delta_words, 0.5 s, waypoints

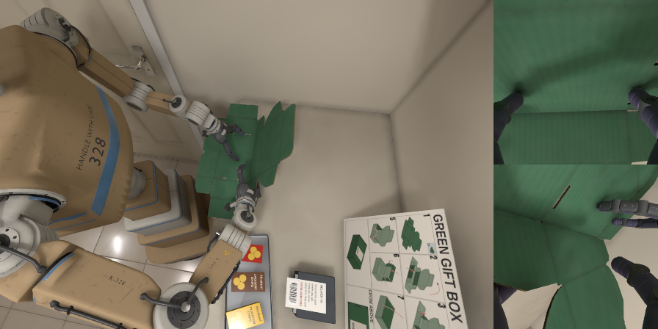R -17 763 296, 9 56 82, -52 -67 52, 73, tips 0 -45 146, 0 44 147. L -64 813 454, 55 83 -7, 13 0 99, 106, tips 0 61 146, 0 -62 146. Base. Camera 1670, -4 91 41, 100 4 0

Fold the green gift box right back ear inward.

R left 2 down 10 near 28 cw 7 tipleft 6t500500500i500500500 L left 4 down 14 tipaway 1 tipleft 1 close 15t500493501i500503502 B500500500
